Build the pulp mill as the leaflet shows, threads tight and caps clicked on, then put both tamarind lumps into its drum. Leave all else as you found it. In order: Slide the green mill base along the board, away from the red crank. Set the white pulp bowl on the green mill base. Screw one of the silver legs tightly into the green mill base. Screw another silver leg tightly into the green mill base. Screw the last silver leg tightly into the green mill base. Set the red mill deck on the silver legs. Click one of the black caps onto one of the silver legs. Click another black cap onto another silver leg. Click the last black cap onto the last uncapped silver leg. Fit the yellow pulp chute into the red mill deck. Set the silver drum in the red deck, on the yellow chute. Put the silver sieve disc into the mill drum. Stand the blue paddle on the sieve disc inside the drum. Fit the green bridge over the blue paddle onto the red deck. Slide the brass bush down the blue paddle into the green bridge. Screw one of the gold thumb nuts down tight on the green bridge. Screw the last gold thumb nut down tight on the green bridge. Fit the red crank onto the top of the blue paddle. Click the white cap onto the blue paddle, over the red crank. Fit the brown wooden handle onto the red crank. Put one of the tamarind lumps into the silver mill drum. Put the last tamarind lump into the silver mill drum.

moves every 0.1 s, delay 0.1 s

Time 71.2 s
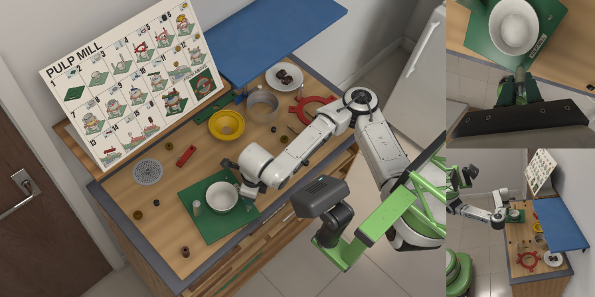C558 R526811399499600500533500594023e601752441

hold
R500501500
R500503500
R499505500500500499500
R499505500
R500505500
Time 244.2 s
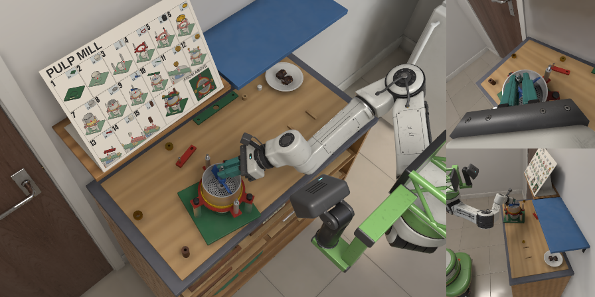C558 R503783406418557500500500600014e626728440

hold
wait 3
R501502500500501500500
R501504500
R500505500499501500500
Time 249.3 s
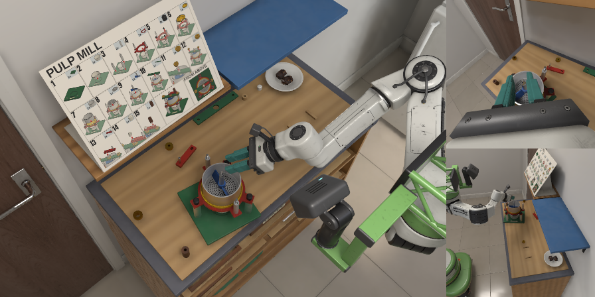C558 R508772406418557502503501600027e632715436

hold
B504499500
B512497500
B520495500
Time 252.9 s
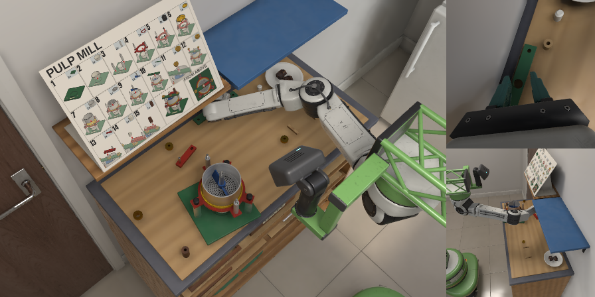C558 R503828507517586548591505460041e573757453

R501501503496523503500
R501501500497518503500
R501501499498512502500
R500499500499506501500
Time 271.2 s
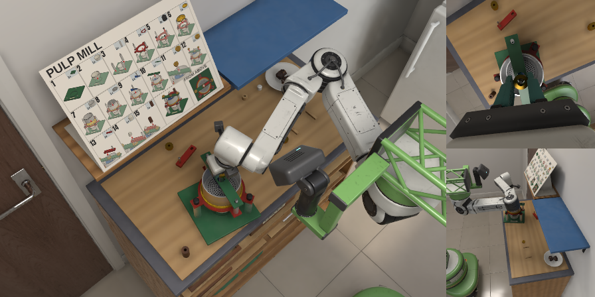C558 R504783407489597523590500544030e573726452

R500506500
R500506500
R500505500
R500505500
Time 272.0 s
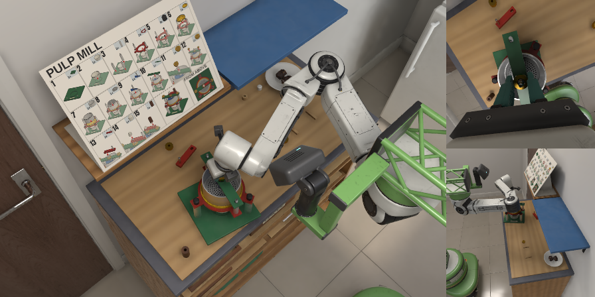C558 R504789407489597523590500544030e573729453

R500505500
R500505500e500499500
R500505500
R500505500
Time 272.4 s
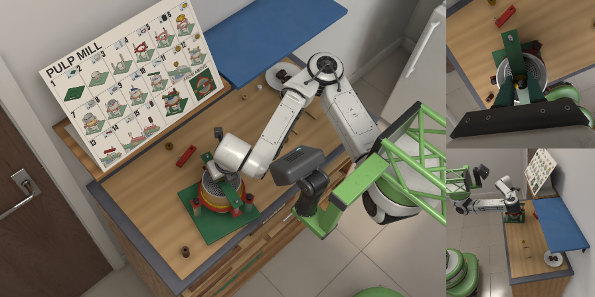C558 R504791408489597523590500544030e573730453

R500506499
R500508500
R500510500
R501513500
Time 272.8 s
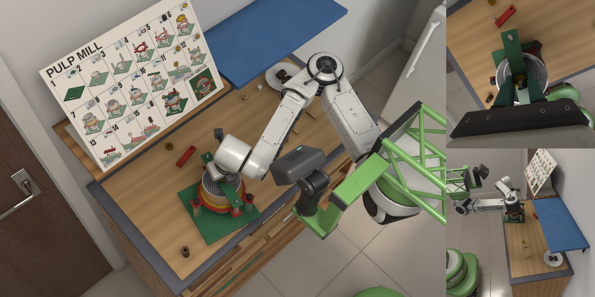C558 R503792408488596524590500544030e572730453

R501515500
R501517500
R500500500500500500500
hold
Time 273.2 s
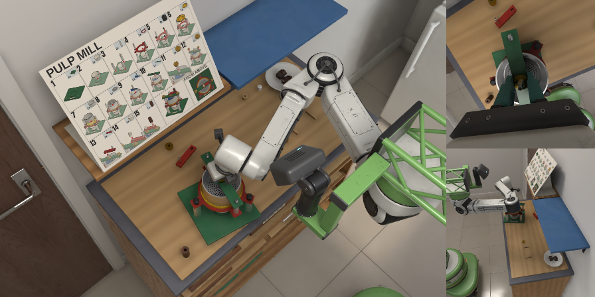C558 R503792408488596524590500544029e572730453

hold
hold
hold
hold
R501500499499501499500
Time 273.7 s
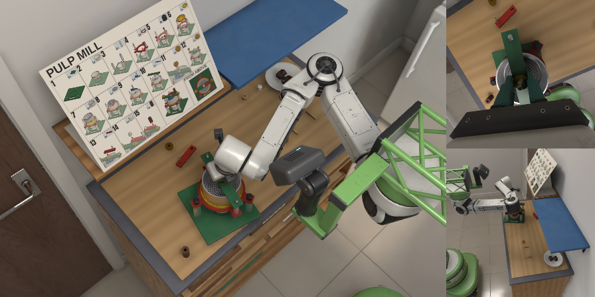C558 R503792408488596524590500544029e572730453

hold
R500500500
hold
hold
R500500500500500500512
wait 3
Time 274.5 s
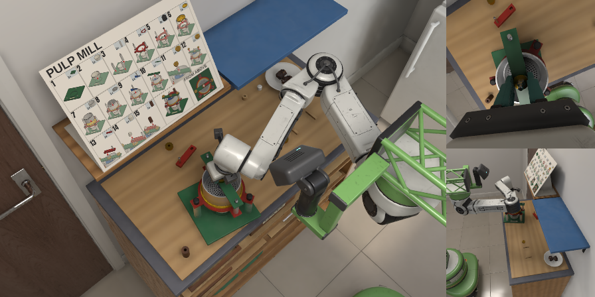C558 R504792407489597523590500543029e572730453

hold
hold
hold
hold
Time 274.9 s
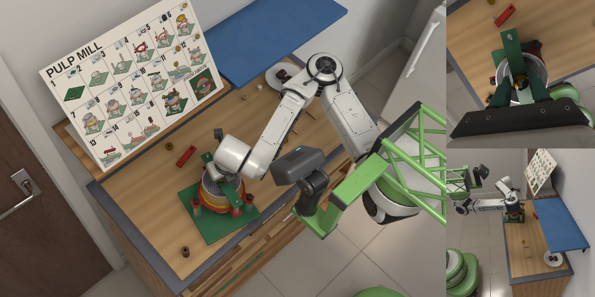C558 R503792408489597523590500543041e572730453

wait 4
R501494498500500500503
R503483496499501500500
R509473495497506499500
R518467498494513497500
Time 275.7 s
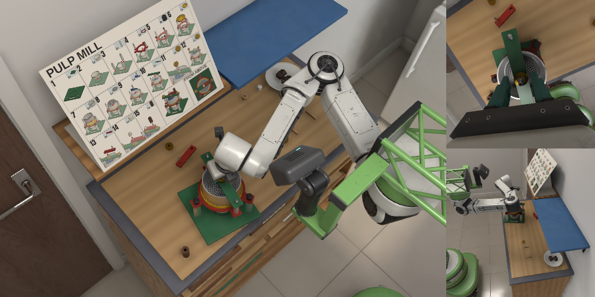C558 R504788406489597522591500542044e573729453

R527474502490518496500
R534488508489521497500e536496511
R538506515488523498500e547509515
R539521520486524498500e555522516
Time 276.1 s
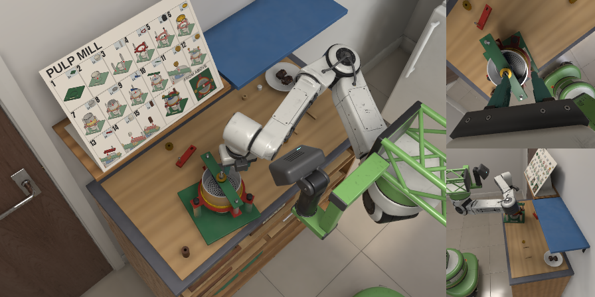C558 R516780408498599511599501517044e582724455

R537534523485525499500
R532543525485526501500
R522549527486526502500
R510551529486526503500e548549498
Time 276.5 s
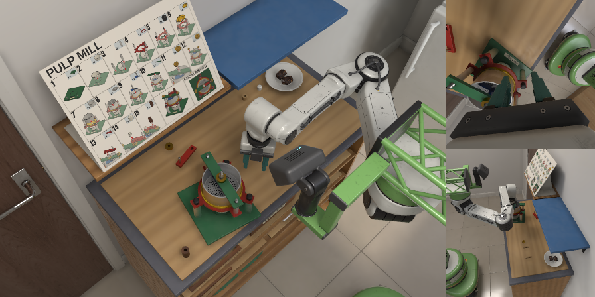C558 R531795418497599490598501480044e607738460

R496551531487525505500
R482549532488524506500
R467543532490523507500
R456535532491521507500e486536494
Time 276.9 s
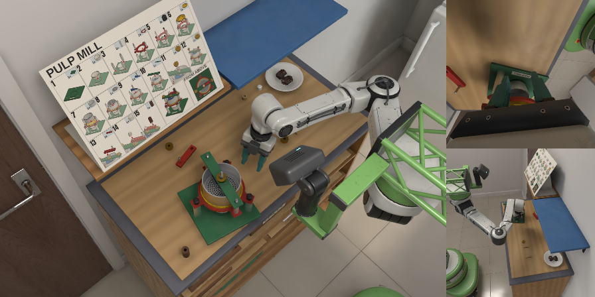C558 R529813429486596475587500450044e622759458

R448527531493519507500e474527496
R443521529494517506500e465521497
R439514527495515506500e459516497
R437509527496514507500e455512496
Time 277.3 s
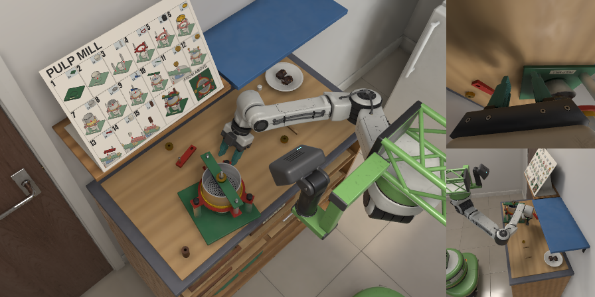C558 R506827444468590470567499426044e613772456

R435504526497513507500e452508494
R435502525497512506500e448502493
R436498523498510506500
R439496521498509505500
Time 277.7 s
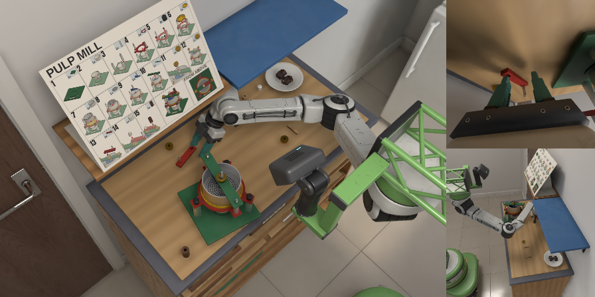C558 R480830455456585472552499415044e593775454

R448495516499507504500
R461495511499505503500
R476495506500503503500
R488496502
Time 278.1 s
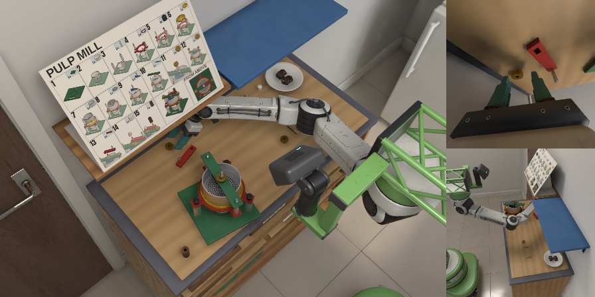C558 R463829462450583474545499411044e574774449

hold
hold
hold
hold
hold
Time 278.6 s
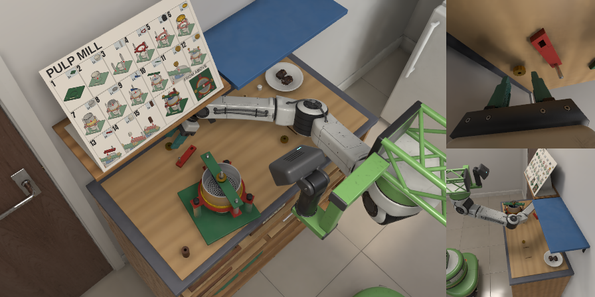C558 R460828462448582475544501410044e571774448

hold
hold
R501499501
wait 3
R496505498
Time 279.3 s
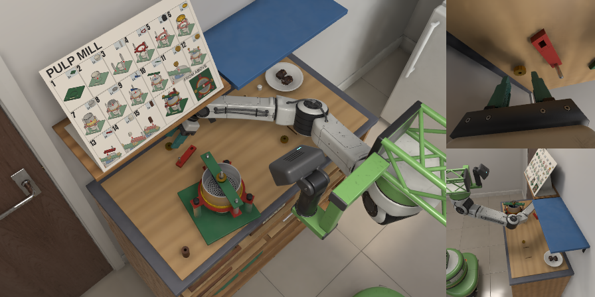C558 R460828462448582475544501410044e572774449

R493510497500500499500
R491513496
R491513496e490501493
R493510496
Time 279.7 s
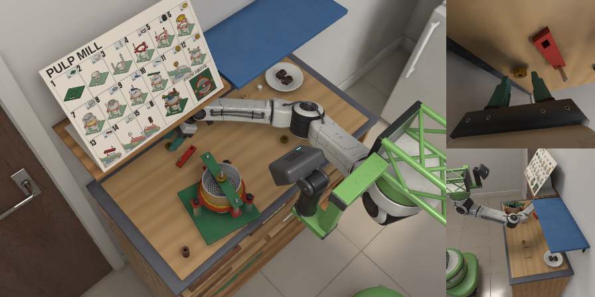C558 R458832462449582475544500410044e568775447

R495506497
hold
hold
hold
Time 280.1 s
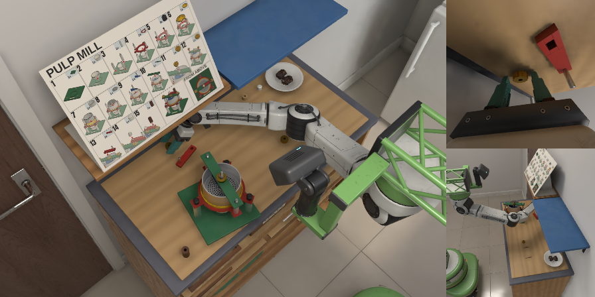C558 R455835461449582475544500410044e565775445

R500500500500501500460
R500500500500501500460
R501500500500500500460
R501499500500500500460
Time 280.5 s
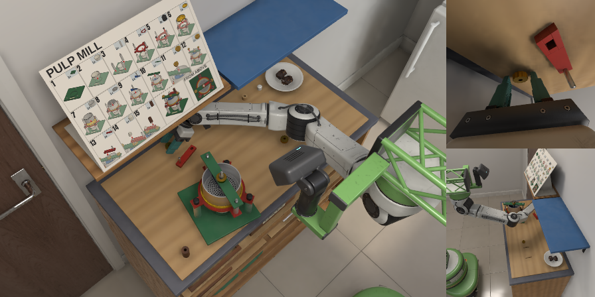C558 R455835461449582476543500410041e566775445

hold
hold
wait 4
R500496500500499500500
R501493499500498500500
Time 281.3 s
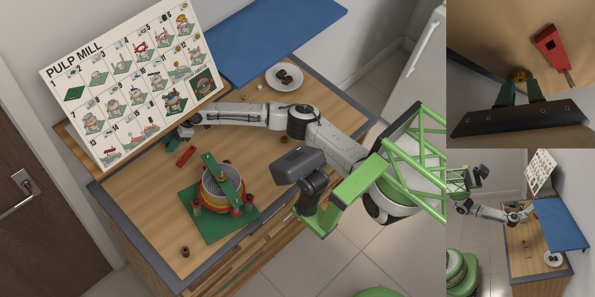C558 R456835461449582476543500410027e566775445

R505488497500496500500
R511486495500495500500
R522486492500495500500
R534488489500496500500e539502516
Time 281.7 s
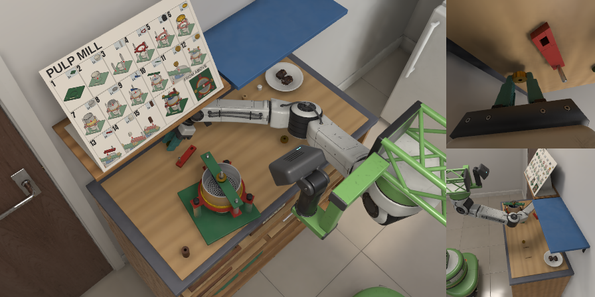C558 R458831459450582473547500412027e568774447

R546490486499496500500e552504517
R555491484499496500500e559506515
R560492482499495500500e561507511
R562492481499493500500e560507506
